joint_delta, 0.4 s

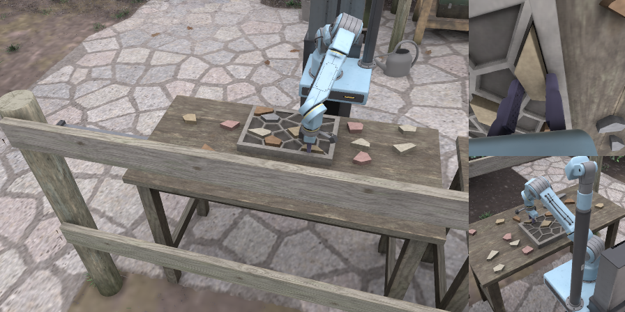R joints -18 51 -26 87 13 57 56, 644 24 56, 0 0 -100, 100 2 0, 30. Torso joints 520. Base. Camera 1862 172 1184, -68 -26 -69, -30 95 -6

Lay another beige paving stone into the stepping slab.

R501484504486471527471500 B500500500
